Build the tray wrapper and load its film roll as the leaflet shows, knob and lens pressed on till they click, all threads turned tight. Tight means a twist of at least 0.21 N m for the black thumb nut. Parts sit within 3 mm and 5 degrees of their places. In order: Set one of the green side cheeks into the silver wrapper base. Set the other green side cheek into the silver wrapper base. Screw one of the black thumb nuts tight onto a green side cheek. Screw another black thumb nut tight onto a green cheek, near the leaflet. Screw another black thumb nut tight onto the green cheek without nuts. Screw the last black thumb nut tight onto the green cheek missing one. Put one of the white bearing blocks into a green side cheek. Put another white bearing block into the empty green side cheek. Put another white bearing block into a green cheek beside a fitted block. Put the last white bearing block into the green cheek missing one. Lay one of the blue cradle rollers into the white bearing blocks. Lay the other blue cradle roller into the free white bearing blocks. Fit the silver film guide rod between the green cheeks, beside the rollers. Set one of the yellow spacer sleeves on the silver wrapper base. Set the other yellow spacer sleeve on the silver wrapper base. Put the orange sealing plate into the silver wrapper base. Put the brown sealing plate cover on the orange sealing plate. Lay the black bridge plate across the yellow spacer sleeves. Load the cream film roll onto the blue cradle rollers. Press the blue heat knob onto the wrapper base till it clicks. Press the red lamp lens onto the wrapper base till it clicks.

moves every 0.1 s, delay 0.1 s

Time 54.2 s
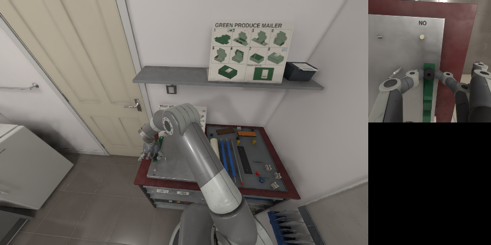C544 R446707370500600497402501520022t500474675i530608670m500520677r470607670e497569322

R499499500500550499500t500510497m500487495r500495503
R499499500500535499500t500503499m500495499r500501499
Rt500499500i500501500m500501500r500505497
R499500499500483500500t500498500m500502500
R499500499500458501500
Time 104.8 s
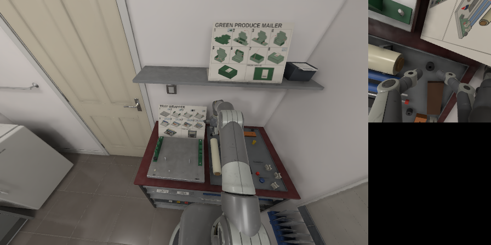C544 R565705436500600500482500598033t500470676i530625657m500527678r470625657e551593348

R516475482500498506500t500499500
R526489473501498509500
R529508469501498510500
R515520485501497511500
R496523506500497511500
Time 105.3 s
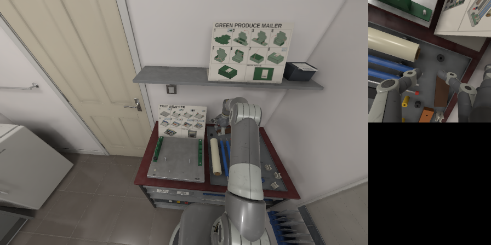C544 R575698426488599502479496598038t500468676i530625657m500530678r470625657e563580341

R483517521500498509500
R479509526500499507500
R481506522501499505500
R487507516501499504500
R493504508
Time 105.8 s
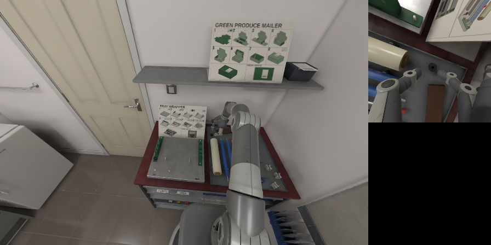C544 R567706434473596501476492597038t500468676i530625657m500530678r470625657e568596346

R498501502
hold
R499499500
hold
hold
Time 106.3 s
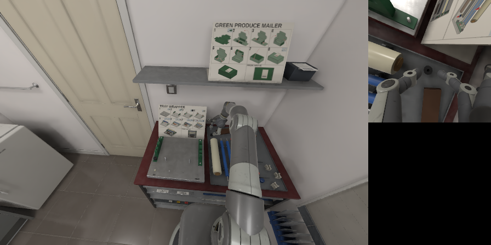C544 R566707437471596501476491597038t500468676i530625657m500530678r470625657e567600347

R500506500
R500512501
R499515501
R499515500
R500513500
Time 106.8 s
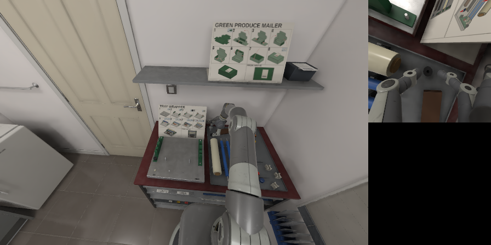C544 R565711437471596501476491597038t500468676i530625657m500530678r470625657e567603348

R501511500
R500508500
R500505499
R500503499
Rt500504500m500495500
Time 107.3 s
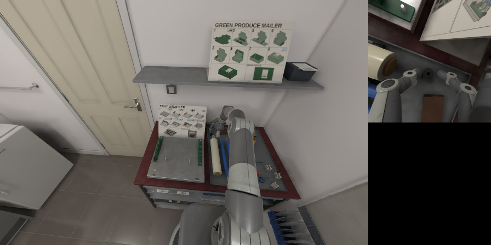C544 R565716437471596501476491597038t500469676i530625657m500530678r470625657e568607349

Rt500508500m500492500
Rt500503499i500498502m500494498r500499501
Rt500509498i500493506m500489496r500493506
Rt500513496i500493506m500484494
Ri500492506m500485495r500492506
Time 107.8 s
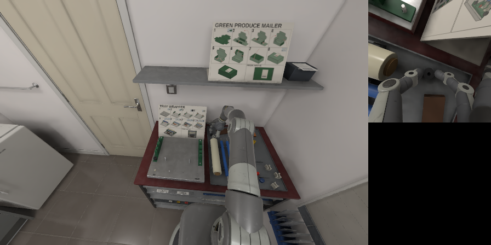C544 R565716437471596501476492597026t500472675i530623659m500521677r470623658e567607349

Ri500492506m500487496r500492506
Ri500492506r500492506
Ri500492505r500492505
Rt500512497i500492505r500492505
Ri500492505r500492505
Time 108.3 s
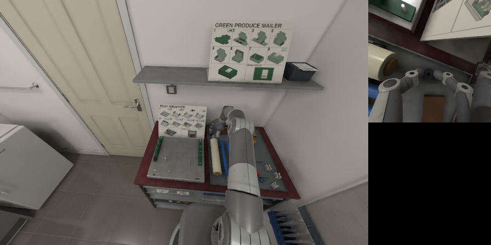C544 R565716437471596501476492597023t500473675i530610668m500519676r470610668e567607349

R500501500i500492505r500492505
R502493498500502500500i500492504r500492505
R505483494500504500500
R511473487501507500500t500507498i500496502m500491497
R515468479500510500500t500504499i500496502m500495499r500499500
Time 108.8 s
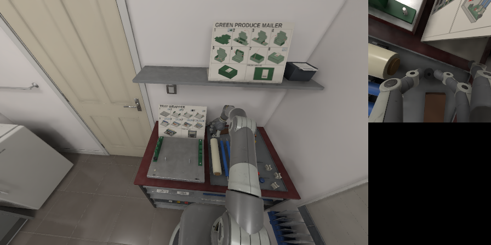C544 R566713435471596502479492597022t500475675i530598675m500520677r470599675e568602347

R515462476500514500500i500498501r500501499e501447480
R511456476500516500500m500493498r500501499
R502452479499517500500t500506498m500491497r500499500
R492452482499518500500t500507498m500489496r500498501
R479457487499518500500t500508497m500488495r500497501
